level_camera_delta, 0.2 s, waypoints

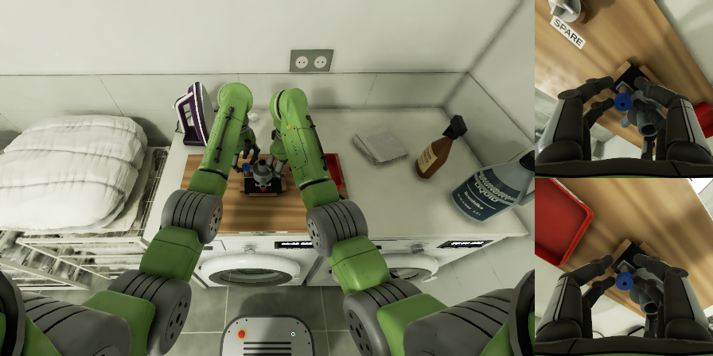R 53 616 478, 0 100 1, -74 0 -68, 27, tips 18 -22 147, 18 21 147, -18 22 147, -18 -22 147. L -83 616 502, 0 100 0, 74 0 67, 28, tips 18 22 146, 18 -22 146, -18 -22 147, -18 23 146. Base. Head 0 54. Camera 744, 0 82 58, 100 0 0

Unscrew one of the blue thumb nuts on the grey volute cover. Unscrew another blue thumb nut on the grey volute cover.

R500500501500491500493t500504500i500497500m500497500r500504500 L499500498500491500493t500496500i500503500m500503500r500497500 B500500500
